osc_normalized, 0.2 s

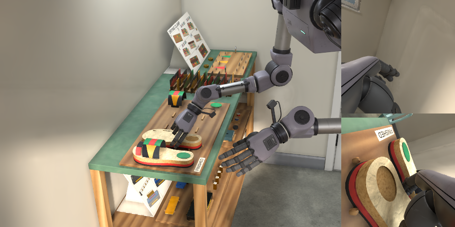R 489 -218 33, 50 -24 -83, 42 91 0, 81, tips 8 -5 123, 24 88 125, 5 93 124, -12 43 56, -28 40 51. L 390 323 296, 76 -38 -53, -52 -84 -14, 96, tips 15 12 123, 26 -105 124, 5 -106 125, -16 -106 122, -40 -102 103. Base. Camera 658 1403 1010, -8 -88 -46, -99 12 -6

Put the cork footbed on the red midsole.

[-0.002, 0.003, 0.006, 0.000, 0.000, 0.000, -0.69, 0.000, 0.000, 0.000, 0.000, 0.014, 0.000, 0.000, 0.014, 0.001, 0.000, 0.000, 0.000, 0.000, 0.000, 0.000, 0.000, 0.000, 0.000, 0.000, 0.000, 0.000, -1.00, 0.000, 0.000, 0.000, 0.000, 0.000, 0.000, 0.000, 0.000, 0.000, 0.000, 0.000, 0.000, 0.000, 0.000, 0.000, 0.000, 0.000, 0.000]
